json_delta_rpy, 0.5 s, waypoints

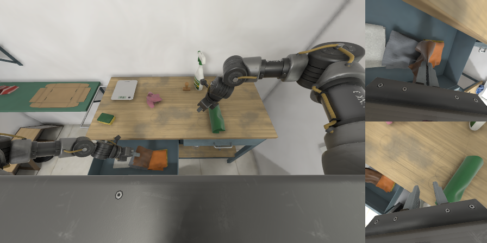R 534 -107 1032, 24 24 -94, 71 -70 0, 35. L 329 280 824, 12 -51 -85, -2 -86 51, 3. Base. Head 0 59. Camera 118 0 1574, 52 0 -86, 0 -100 0

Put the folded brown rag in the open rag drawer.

{"right": {"position": {"x": 0.1, "y": -0.2, "z": -0.1}}, "left": {"position": {"x": -0.7, "y": 35.3, "z": -21.7}, "rotation": {"roll": -3.5, "pitch": 0.0, "yaw": 0.4}, "grip": 0.00}}
